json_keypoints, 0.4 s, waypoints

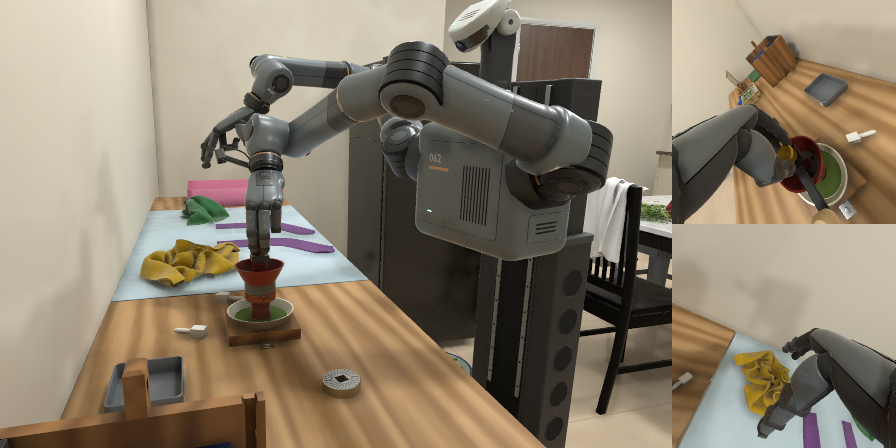R 447 -424 1088, -1 0 -100, 87 -49 -1, 96, tips 17 -13 122, 29 106 123, 6 107 125, -13 40 67. L 496 -121 968, -1 -1 -100, -36 -93 1, 20, tips 15 -29 123, 25 -66 125, 6 -65 124, -14 -42 56. Base. Camera 805 707 1204, -48 -85 -22, -87 49 1
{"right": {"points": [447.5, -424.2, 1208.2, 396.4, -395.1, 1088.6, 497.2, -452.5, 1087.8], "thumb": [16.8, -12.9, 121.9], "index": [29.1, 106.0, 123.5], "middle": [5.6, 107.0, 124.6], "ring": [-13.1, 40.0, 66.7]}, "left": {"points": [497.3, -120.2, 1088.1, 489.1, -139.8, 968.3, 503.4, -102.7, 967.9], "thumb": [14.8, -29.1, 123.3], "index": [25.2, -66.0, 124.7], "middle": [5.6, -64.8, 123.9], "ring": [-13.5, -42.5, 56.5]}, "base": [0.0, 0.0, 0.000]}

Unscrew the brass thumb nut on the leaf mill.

{"right": {"points": [448.2, -424.4, 1207.8, 397.0, -395.3, 1088.2, 497.8, -452.7, 1087.3], "thumb": [16.8, -12.7, 121.9], "ring": [-12.9, 40.0, 66.4]}, "left": {"points": [499.0, -121.2, 1088.9, 486.0, -137.0, 969.1, 509.4, -106.7, 968.7], "thumb": [14.5, -28.4, 123.3], "index": [25.3, -66.6, 125.2], "middle": [5.6, -65.2, 124.3], "ring": [-13.3, -41.7, 57.1]}}
